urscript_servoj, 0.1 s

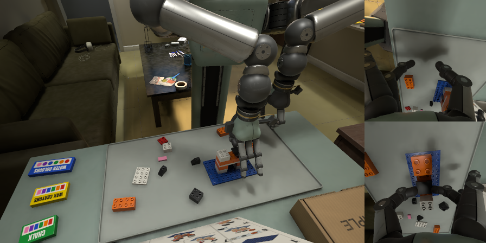R joints 112 8 -115 88 -69 21 158, 546 -15 90, 1 0 -100, 98 21 1, 25, tips 0 -23 129, 23 90 139, 0 19 131, -23 81 144. L joints 118 34 -116 129 -67 14 15, 398 139 87, -5 -2 -100, 97 23 -5, 43, tips 0 31 145, 23 -103 129, 0 -30 147, -23 -100 131. Torso joints 629. Base. Camera 937 -195 560, -76 1 -65, 4 100 -3
servoj([1.9498, 0.1385, -2.0088, 1.5438, -1.1980, 0.3715, 2.7527]) # right
rq_move(205) # right
set_thumb([0.000, -0.023, 0.129]) # right
set_index([0.023, 0.090, 0.139]) # right
set_middle([0.000, 0.019, 0.131]) # right
set_ring([-0.023, 0.081, 0.144]) # right
servoj([2.0564, 0.5887, -2.0286, 2.2445, -1.1701, 0.2526, 0.2681]) # left
rq_move(167) # left
set_thumb([0.000, 0.031, 0.145]) # left
set_index([0.023, -0.103, 0.129]) # left
set_middle([0.000, -0.030, 0.147]) # left
set_ring([-0.023, -0.100, 0.131]) # left
set_torso([0.629])
set_base([0.000, 0.000, 0.0000])

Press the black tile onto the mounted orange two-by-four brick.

servoj([1.9484, 0.1395, -2.0094, 1.5447, -1.1973, 0.3700, 2.7526]) # right
rq_move(235) # right
set_thumb([0.000, -0.019, 0.127]) # right
set_middle([0.000, 0.014, 0.129]) # right
servoj([2.0560, 0.5877, -2.0277, 2.2443, -1.1701, 0.2530, 0.2692]) # left
set_ring([-0.023, -0.104, 0.128]) # left
set_base([0.000, 0.000, 0.0001])
